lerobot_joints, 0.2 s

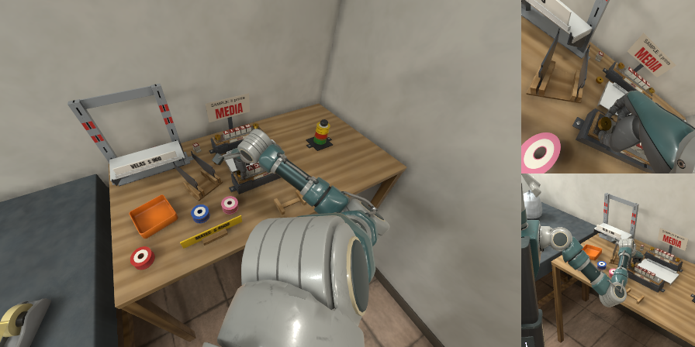R joints -31 39 46 111 33 -73 30, 314 -571 876, 0 1 -100, 67 -74 -1, 13, tips 14 28 124, 16 68 125, 6 43 66, -9 40 59, -22 39 53. Torso joints 723. Base. Head -72 47. Camera 75 -82 1445, 22 -65 -73, -95 -32 0
{"j1.pos": -30.9, "j2.pos": 39.2, "j3.pos": 46.1, "j4.pos": 111.0, "j5.pos": 32.9, "j6.pos": -73.4, "j7.pos": 30.3, "grip.pos": 14, "thumb_x.pos": 14.3, "thumb_y.pos": 27.9, "thumb_z.pos": 124.3, "index_x.pos": 15.5, "index_y.pos": 68.3, "index_z.pos": 125.3, "middle_x.pos": 6.2, "middle_y.pos": 43.4, "middle_z.pos": 66.0, "ring_x.pos": -9.4, "ring_y.pos": 39.6, "ring_z.pos": 58.7, "little_x.pos": -21.6, "little_y.pos": 39.4, "little_z.pos": 53.0, "t1.pos": 723.5, "forward.pos": 0.0, "left.pos": 0.0, "turn_left.pos": 0.0, "pan.pos": -71.5, "tilt.pos": 46.6}

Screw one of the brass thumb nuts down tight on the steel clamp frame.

{"j1.pos": -38.3, "j2.pos": 43.5, "j3.pos": 50.8, "j4.pos": 104.4, "j5.pos": 57.6, "j6.pos": -62.3, "j7.pos": -1.0, "grip.pos": 13, "thumb_x.pos": 14.3, "thumb_y.pos": 27.9, "thumb_z.pos": 124.3, "index_x.pos": 15.6, "index_y.pos": 67.3, "index_z.pos": 125.5, "middle_x.pos": 6.2, "middle_y.pos": 43.4, "middle_z.pos": 65.4, "ring_x.pos": -9.5, "ring_y.pos": 39.6, "ring_z.pos": 58.7, "little_x.pos": -20.9, "little_y.pos": 40.1, "little_z.pos": 52.3, "t1.pos": 723.5, "forward.pos": 0.0, "left.pos": 0.0, "turn_left.pos": 0.0, "pan.pos": -71.5, "tilt.pos": 46.6}
